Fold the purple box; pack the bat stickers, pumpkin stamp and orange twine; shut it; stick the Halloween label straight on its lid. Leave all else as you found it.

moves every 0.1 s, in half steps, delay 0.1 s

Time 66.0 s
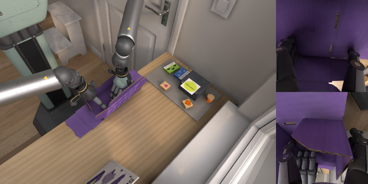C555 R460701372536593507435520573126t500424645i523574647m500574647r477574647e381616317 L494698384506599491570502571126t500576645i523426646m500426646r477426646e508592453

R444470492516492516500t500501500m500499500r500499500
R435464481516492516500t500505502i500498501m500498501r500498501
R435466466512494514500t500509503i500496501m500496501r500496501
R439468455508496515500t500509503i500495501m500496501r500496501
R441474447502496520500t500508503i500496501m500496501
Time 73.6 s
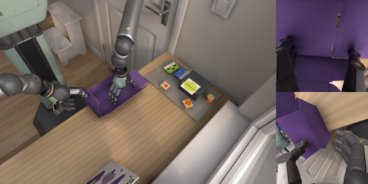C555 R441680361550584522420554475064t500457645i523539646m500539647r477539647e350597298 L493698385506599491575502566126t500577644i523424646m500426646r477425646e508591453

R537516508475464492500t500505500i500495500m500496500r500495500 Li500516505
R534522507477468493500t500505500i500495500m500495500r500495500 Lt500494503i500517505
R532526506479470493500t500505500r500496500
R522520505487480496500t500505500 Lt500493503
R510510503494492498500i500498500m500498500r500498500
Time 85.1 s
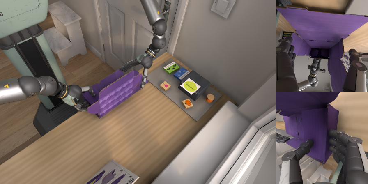C555 R451686364552582523444553436037t500470645i523524646m500525646r477525646e361599301 L505691406443564449567500425126t500579643i523422645m500422645r477422644e504592488

Rr500498500 Lt500513491i500488492m500482487r500488492
Lt500513489i500487491m500479484r500487491
Rt500502500i500499500m500499500r500499500 Lt500511491i500489493m500481486r500489493
Rt500501500 Lm500490493
Lm500496497
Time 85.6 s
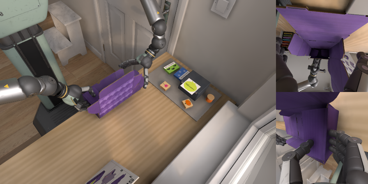C555 R451686364552582523444553436036t500470645i523524647m500524647r477524646e361599301 L505691406443564449567500425126t500595631i523405633m500404633r477404633e504592488

Lm500499499
L501496503t500496503i500503501m500504502r500504502
L511488510500502500500t500494504i500507503m500506503r500508504
L518482514t500495505i500505503m500506503r500505503
Rt500501500m500500499 L520480517t500496503i500505503m500505503r500505503
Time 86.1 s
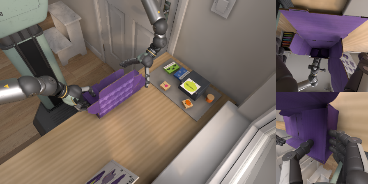C555 R451686364552582523444553436037t500470645i523524647m500524647r477524646e361599301 L507690408442564449566500425126t500596631i523406634m500406634r477406634e504591488

L517486514t500505496i500494497m500494497r500494497
L508492507
hold
Rm500500501
Lt500501499m500499499
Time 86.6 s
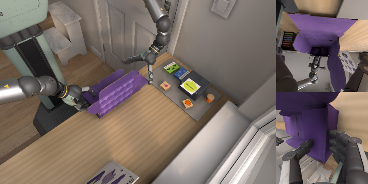C555 R451686364552582523445553436037t500470645i523524647m500524646r477524646e361599301 L510688410442564449566500425126t500599628i523401631m500402632r477401631e504590489

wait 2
L480510489t500501499i500499499m500498499r500499499e503500490
L464522476501500498500
L461524471m500499499r500499499
L462520473t500500501i500501500m500502501r500501500
L468514475t500497502i500501501m500501501
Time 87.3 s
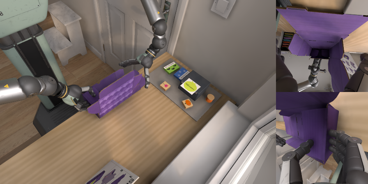C555 R451686364552582523444553436037t500470645i523524647m500525647r477524646e361599301 L504692406442565450566500425126t500600627i523400630m500400630r477401631e505591487

L471512478t500498501i500501501m500501501r500501501
L480504485t500498501i500501500r500500501
L488496492t500496503i500503502m500503502r500502501
L494494494r500503502
L494494494t500496503m500503502
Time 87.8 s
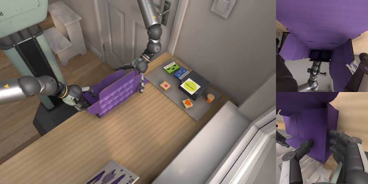C555 R451686364552582523444553436037t500470645i523524647m500525647r477524646e361599301 L498694401442565450566500425126t500597629i523403632m500401631r477402632e505593486

L493494496
L494494498t500498502i500501501m500502502
L494494498r500501500
L494494498m500502501
L494494498t500499501i500502501m500502501r500501501
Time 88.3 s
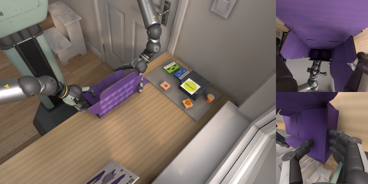C555 R452686364552582523444553436037t500470645i523524647m500525647r477524646e361599301 L497693400443565450566500425126t500594632i523404633m500403633r477405633e505593486

L494494498t500498501m500502501r500501501
Lt500498501i500503501m500502501r500502501
L498498499t500498501
Lt500499501
Lt500499501r500501500
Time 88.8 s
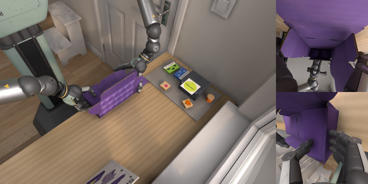C555 R452686364552582523444553436037t500469645i523524647m500525647r477524646e361599301 L497692400443565450566500425126t500592634i523407634m500406634r477407635e505592486

Li500501501m500501501r500501501
Lt500498501i500502501m500502501r500501501
Lt500498501r500501501
Li500502501m500502501
Lt500499502r500501501
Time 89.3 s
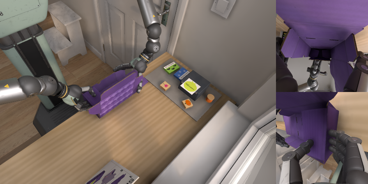C555 R452686364552582523444553436037t500469645i523524647m500525647r477524646e361599301 L497692400443565450566500425126t500590635i523408635m500408635r477409636e505592486

Lt500499501
Li500501501m500502501r500502501
Lt500497502i500503502m500503502r500503501
Lm500503502r500503501
hold
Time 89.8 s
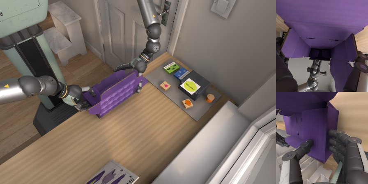C555 R452686364552582523444553436037t500469645i523524647m500525647r477524646e361599301 L497692400443565450566500425126t500589636i523409636m500409636r477411637e505592486

Lt500498501m500502501
Lt500498501i500502501m500502501r500501501
hold
L496496499i500502501m500502501
hold
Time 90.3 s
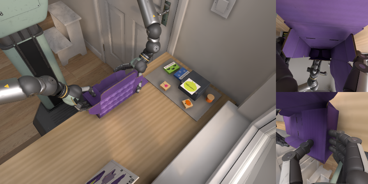C555 R452686364552582523444553436037t500470645i523524647m500525647r477524646e361599301 L497692400443565450566500425126t500586638i523412637m500411637r477413638e505592486

L496496499
L496496499
L496496499
hold
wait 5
L497500497497500501500
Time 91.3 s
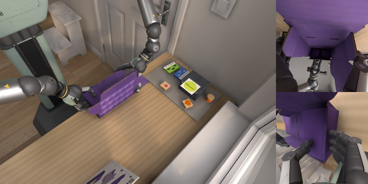C555 R452686364552582523444553436037t500470645i523524647m500525647r477524646e361599301 L496692399443565450566500425126t500586638i523413637m500412637r477413638e505592486

L495500496
L495500496497500503500
L493500496
L494502494497500501500
L494502494497500503500
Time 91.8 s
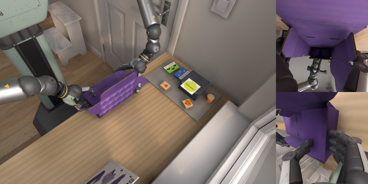C555 R452686364552582523444553436037t500470645i523524647m500525647r477524646e361599301 L496692399441562448566500425126t500586638i523413637m500412637r477413638e505593486

hold
L495502496497498501500
hold
L496500499500500500500
hold
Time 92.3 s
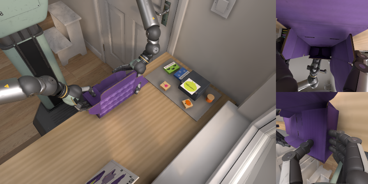C555 R452686364552582523444553436037t500470645i523524647m500525647r477524646e361599301 L495693398440560447566500425126t500586638i523413637m500411637r477413638e504594485

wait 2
Lt500499501i500501501m500503502r500502501
Lt500496503i500504504m500505504r500505504
Lt500493505i500507506m500510507r500503503
Lt500491506i500508506m500508506r500508506
Lt500491505i500510506m500512507
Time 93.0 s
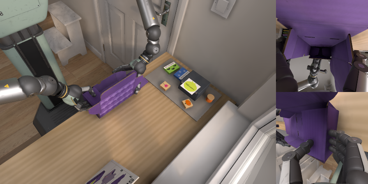C555 R452686364552582523444553436037t500470645i523524647m500525647r477524646e361599301 L495693398440560447566500425126t500584639i523415640m500414639r477414639e505594485

Li500508505m500510506r500506504
Lt500495503i500506503m500507504r500509505
Lt500496503m500507504r500511506
Lt500496502m500506503r500513506
Lt500496502m500506503r500514506
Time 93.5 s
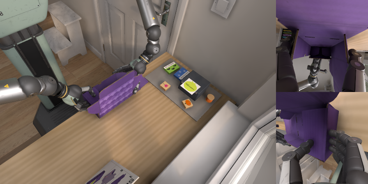C555 R451686364552582523444553436037t500470645i523524647m500525647r477524646e361599301 L495693398440560447566500425126t500577644i523426646m500423645r477419643e505594485

Lt500496502m500505502r500513505
Lr500510503
Lt500496501
hold
Lm500501500
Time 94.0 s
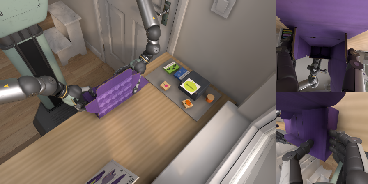C555 R451686364552582522444553436037t500470645i523524647m500525647r477524646e361599301 L495693398440560447566500425126t500576645i523426647m500428648r477428647e505594485

L497498497
Lm500500499r500505502
hold
Lm500499500r500504502
Lm500499500
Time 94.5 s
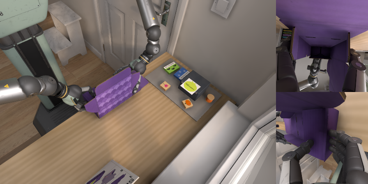C555 R451686364552582522444553436037t500470645i523524647m500525647r477524646e361599301 L495693398440560447566500425126t500575645i523426647m500428647r477428647e505594485

R498500499509496492500t500503499i500498499m500498499r500498500 Lm500499500
R495502496522492478500t500505498i500497499m500497499 Lr500504502
R492504491528490467500
R490504491531490464500t500504499
R492504491533490462500t500503500i500497500r500498500
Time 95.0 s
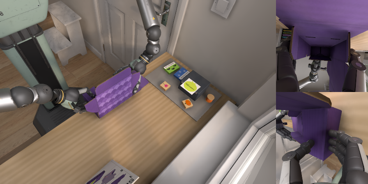C555 R451686364561571535455567441033t500472644i523524646m500523646r477523646e349604300 L495693398440560447566500425126t500575645i523426647m500426647r477427647e505594485

R492504491532490460500 Lr500504501
R494506494526492464500 Lt500498502
R495510496521494473500t500503500i500496500m500498500r500497500 Lm500499500r500503501
R498514499t500504500m500497500 Lt500497502
R501520503501498498500t500504499i500497500m500497500r500497500 Lr500502501
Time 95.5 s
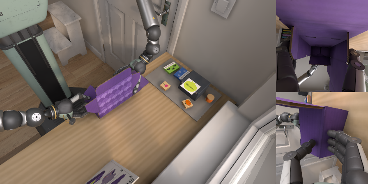C555 R449688361574539554482590459029t500475644i523521646m500522646r477521646e335615303 L495693398440560447566500425126t500577645i523426647m500426647r477428647e505594485

R503520505494500506500t500506498i500497500m500496499r500497499e521500500 Lm500501500r500502500
R504522508490502511500t500504499i500501501m500498500r500499500e524492497 Lr500501500
R504520508490502511500
hold
R502516507498500506500
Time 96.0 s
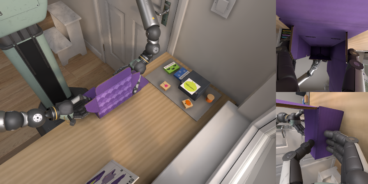C555 R449691361574544552479587456028t500472644i523515644m500518646r477517646e337614302 L495693398441560447566499425126t500576645i523426647m500426646r477428647e505594485

Ri500501501 Lr500500501
Lt500496501r500500501
Lr500500501
Lr500501500
Lt500497501
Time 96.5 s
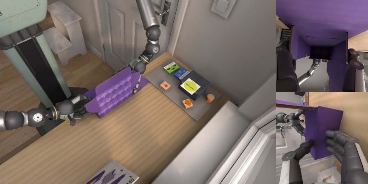C555 R449691361573544552478587456029t500471644i523517645m500518646r477518646e338614302 L495693398441560447566500425126t500575645i523426646m500426646r477426647e505594485

hold
hold
Lr500501500
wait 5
R503510509490502511500
R506502513479506525500 Lr500499500
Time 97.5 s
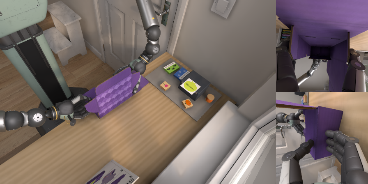C555 R449691361573545551478587456029t500471644i523517645m500518646r477518646e338614302 L495693398441560447566500425126t500576645i523426646m500426646r477427647e505594485

R508496515472508533500
R510498516469508536500
R508502513469508536500t500505500i500498499
R508506513467508536500i500497499 Lr500501500
R506512513467508536500
